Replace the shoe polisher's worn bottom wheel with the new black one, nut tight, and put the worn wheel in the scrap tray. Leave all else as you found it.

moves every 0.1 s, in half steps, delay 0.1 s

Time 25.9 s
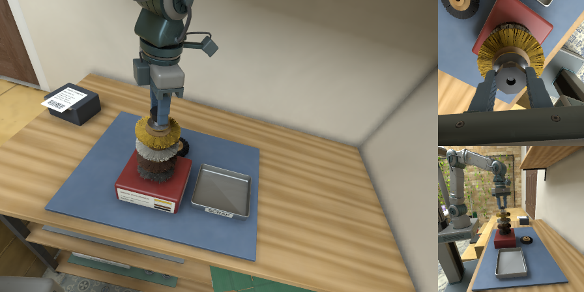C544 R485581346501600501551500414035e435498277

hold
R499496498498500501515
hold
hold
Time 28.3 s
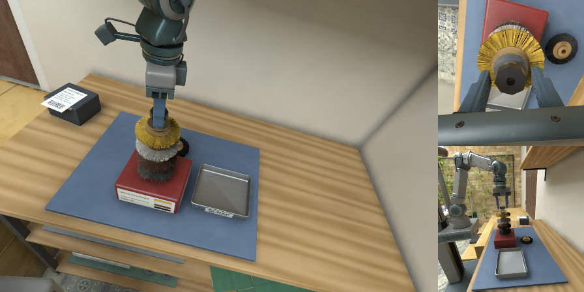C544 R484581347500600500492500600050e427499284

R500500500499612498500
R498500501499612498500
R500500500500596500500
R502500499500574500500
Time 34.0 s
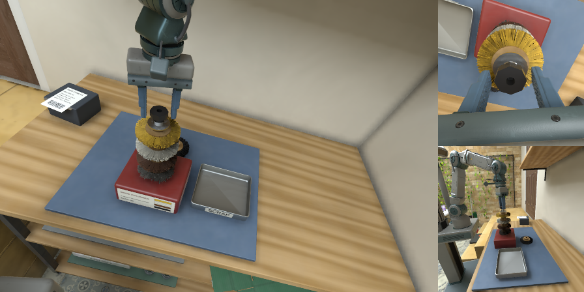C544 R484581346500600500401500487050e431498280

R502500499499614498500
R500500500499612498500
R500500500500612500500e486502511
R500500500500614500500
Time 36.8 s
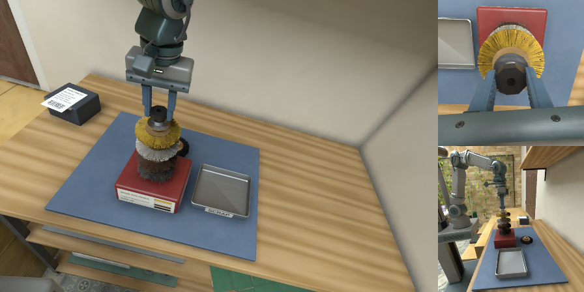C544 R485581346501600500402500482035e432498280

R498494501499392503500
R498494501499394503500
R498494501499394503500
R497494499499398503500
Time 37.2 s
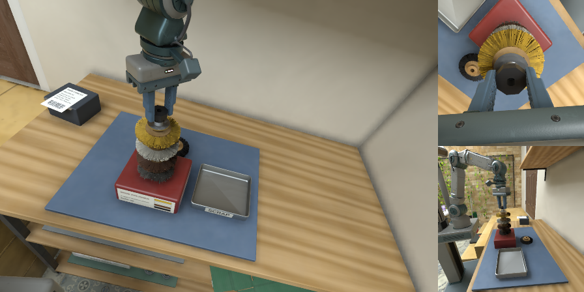C544 R485581346501600500443501418035e433498278

R497494499499416503500
R498500501499440503500
R498500501500468500500
hold
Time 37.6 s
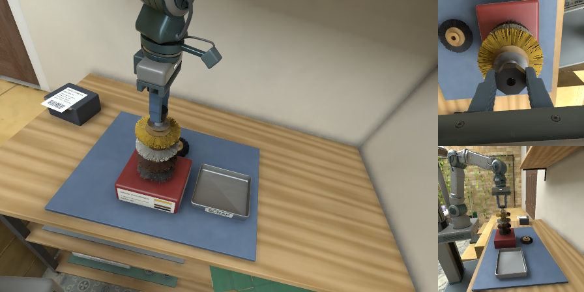C544 R485580346500600500491500400035e434498278

hold
R499478498
R501456497
R510456489500508500500
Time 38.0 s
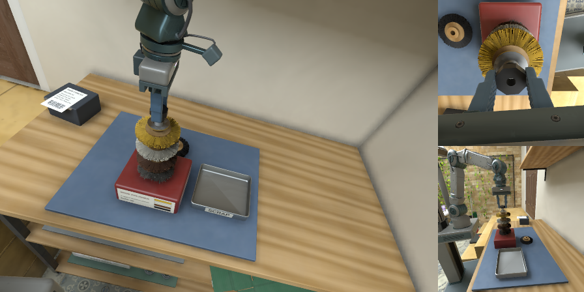C544 R485578346500600500495500400035e434498278

R525476480500516500500
R544506465500524500500
R557532451500530500500
R558554445500532500500
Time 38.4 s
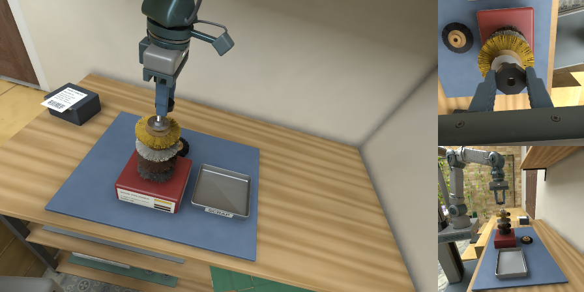C544 R489573342500600500485500401035e434497276

R554566447500530500500
R549576453500528500500
R544582456500526500500e520512525
R537588458500524500500
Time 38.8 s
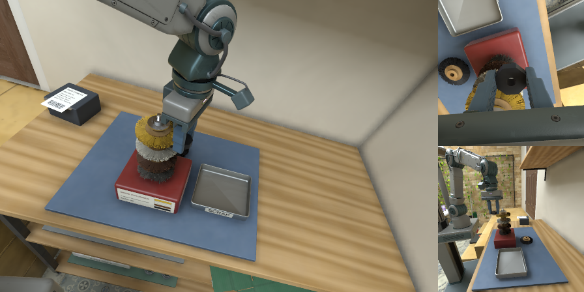C544 R501587331500600500464500407035e439498277

R530590465499522498500
R525592468499520498500
R520596471500520500500
R513598475500518500500
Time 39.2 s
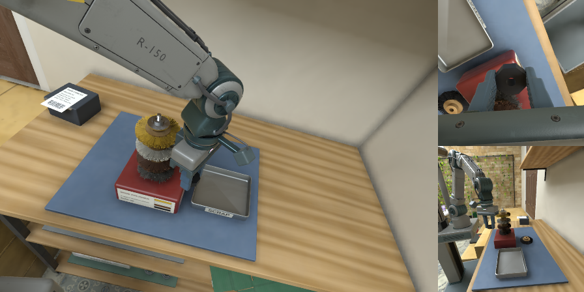C544 R508609323500600500447500415035e446503285

R509598480500518500500
R504600483500516500500
R499600487500516500500
R496594490501514497500
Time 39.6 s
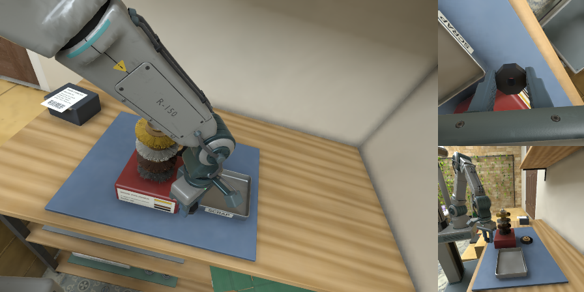C544 R510630318499600500437499422035e455510293

R494586494501512497500
R496562498500506500500
R498538501
R500516500
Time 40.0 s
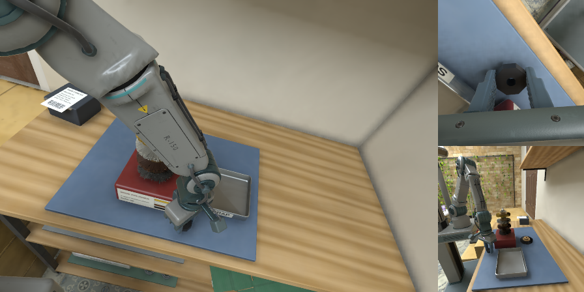C544 R509645317500600500432500427035e461516298

hold
R500500500
hold
hold
R500500500
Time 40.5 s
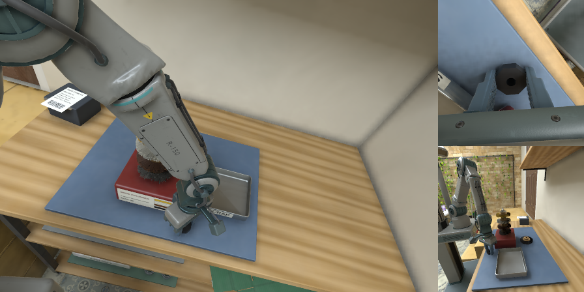C544 R509648317500600500432500427035e462517298

R500502500500500500515
hold
hold
hold
R500498500
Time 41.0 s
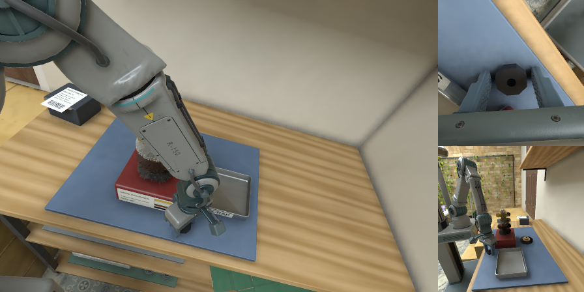C544 R509648317500600500432500427050e463517298

R500484500e486492500
R499462498499500498493
R490432492492496491500
R482410483484492482500
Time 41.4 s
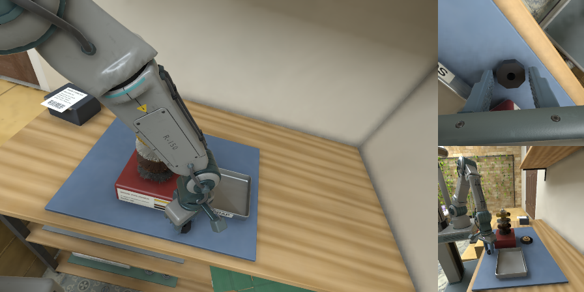C544 R509640317502600498432500426043e456513297

R477398481480488475500
R478394483480486475500
R481390488480486475500
R486388497480486475500
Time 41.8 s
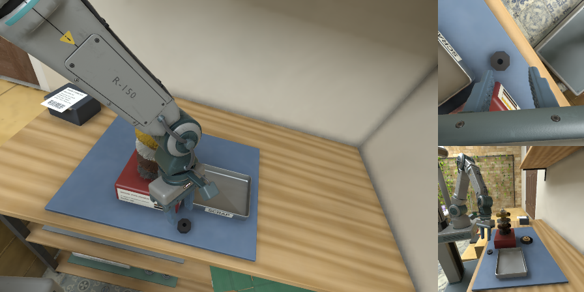C544 R505621314518597486439500421043e440505292

R491388508481484477500
R497390521482484476500e454478453
R502392534484482475500
R502396546485480476500
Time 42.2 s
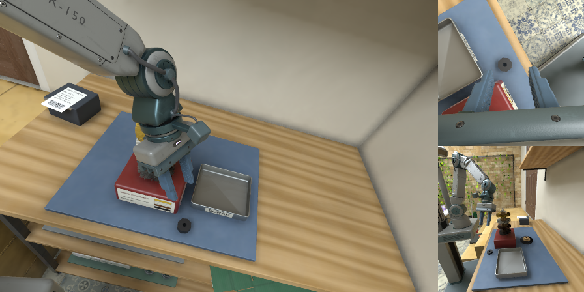C544 R503597316537590478448500415043e426498280

R501402558487480475500
R497412570488478477500
R479434584490476476500
R462458587491474477500
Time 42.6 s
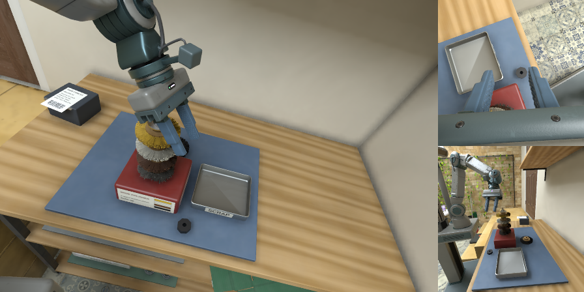C544 R502577329555580477462500408043e422497277

R441492576492472476500
R432516561495472480500
R440526540497478483500
R459522521498484489500
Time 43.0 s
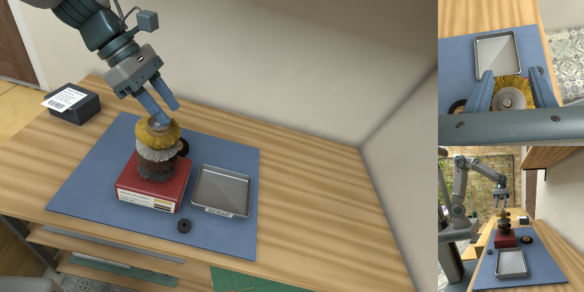C544 R490577344570570486480499402043e417498280

R479512508500490496500
hold
hold
hold
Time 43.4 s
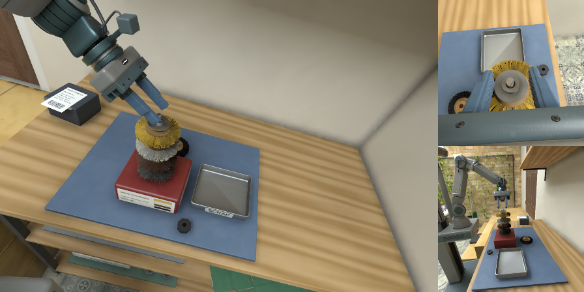C544 R486579346573567489486500401043e414498280

R501512502
R503522501
R503520501
R500510500
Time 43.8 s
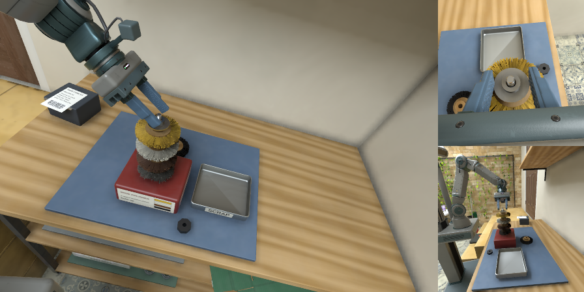C544 R486582346573567489486500401043e414499282

hold
hold
R500500500500500500460
R500500500500500500460
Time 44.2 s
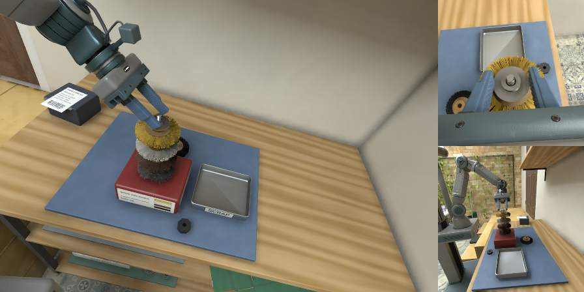C544 R486583346573567489486500401029e414499282

R500500500500500500472
hold
R500496500
R500478500
R500458500
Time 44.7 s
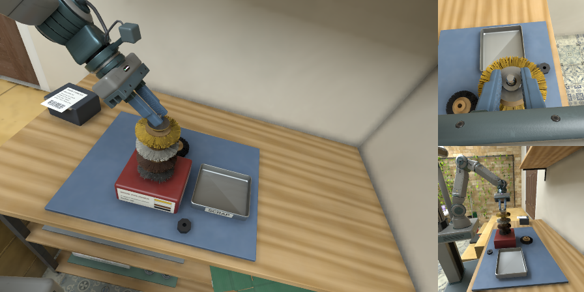C544 R486582346573567489486500401023e414499282

R500448500
R498448501
R484460508
R465478515
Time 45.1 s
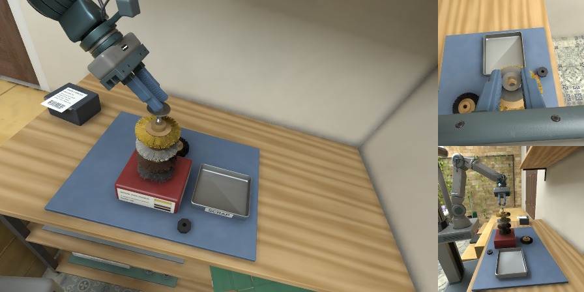C544 R486571346573567489486500401023e416497277

R439506524
R423532527e463512528
R419554525e457516536
R422566522
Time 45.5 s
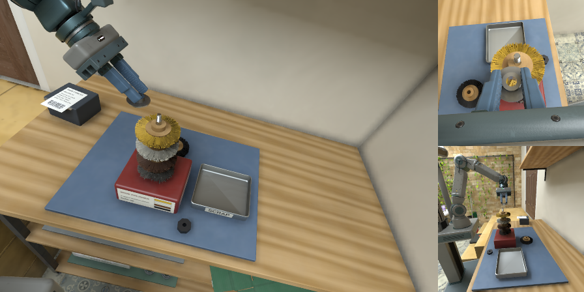C544 R472574351573567489486500401023e412498279

R431576517
R436582514500500500500
R441588511
R447590509
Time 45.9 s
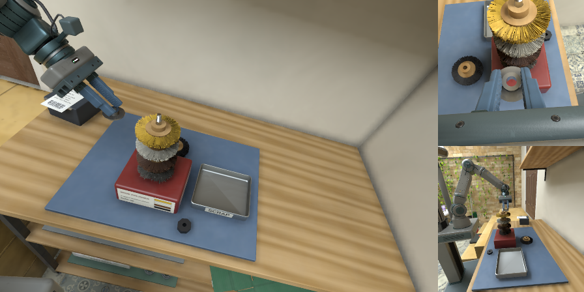C544 R457591355574567489486500401023e403502288

R452594506
R455596504
R460596504
R467598504
